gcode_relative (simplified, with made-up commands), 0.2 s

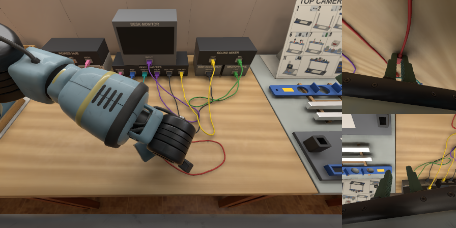R 463 -388 233, 25 7 -97, -26 97 0, 32. L 417 62 15, 41 31 -86, -60 80 0, 11. Base. Head 0 53. Camera 210 0 433, 60 0 -80, 0 -100 0

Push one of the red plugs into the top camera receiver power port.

T2 G91 G1 X-0.5 Y-0.1 Z5.8 A0.0 B0.0 C0.0 S0.0
